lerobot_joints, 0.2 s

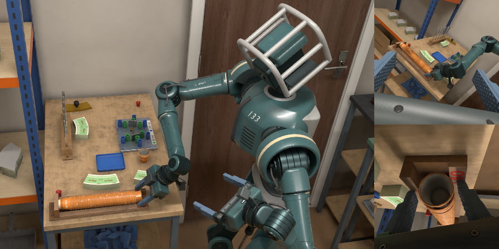R joints 76 11 -109 101 -145 88 -89, 463 -13 45, 61 -14 -78, -11 96 -26, 57. L joints -8 44 65 128 -57 88 -13, 297 339 395, 60 -77 -20, -75 -63 20, 110. Torso joints 452. Base. Camera 554 1231 1287, -15 -79 -59, -99 14 7
{"right_j1.pos": 75.7, "right_j2.pos": 10.6, "right_j3.pos": -109.2, "right_j4.pos": 101.3, "right_j5.pos": -145.5, "right_j6.pos": 87.6, "right_j7.pos": -88.6, "right_grip.pos": 52, "left_j1.pos": -8.2, "left_j2.pos": 44.0, "left_j3.pos": 64.7, "left_j4.pos": 128.4, "left_j5.pos": -56.7, "left_j6.pos": 87.9, "left_j7.pos": -12.8, "left_grip.pos": 100, "t1.pos": 452.4, "forward.pos": 0.0, "left.pos": 0.0, "turn_left.pos": 0.0}

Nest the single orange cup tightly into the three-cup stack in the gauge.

{"right_j1.pos": 75.6, "right_j2.pos": 10.7, "right_j3.pos": -109.3, "right_j4.pos": 101.8, "right_j5.pos": -145.6, "right_j6.pos": 88.0, "right_j7.pos": -88.2, "right_grip.pos": 52, "left_j1.pos": -8.2, "left_j2.pos": 44.0, "left_j3.pos": 64.7, "left_j4.pos": 128.4, "left_j5.pos": -56.6, "left_j6.pos": 87.9, "left_j7.pos": -12.8, "left_grip.pos": 100, "t1.pos": 452.4, "forward.pos": 0.0, "left.pos": -0.1, "turn_left.pos": 0.0}
